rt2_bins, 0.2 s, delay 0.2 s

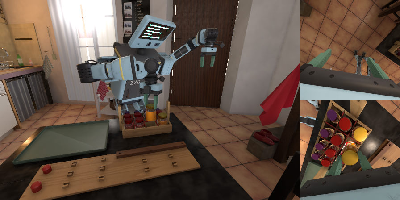R 535 -177 905, -1 -1 -100, 91 41 -1, 47. L 465 367 1079, 0 0 -100, 0 -100 0, 110. Base. Camera 1091 -543 1172, -79 51 -33, 55 84 -1

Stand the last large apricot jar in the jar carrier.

0 128 128 110 128 128 128 169 128 128 128 128 128 128 0 128 128 128
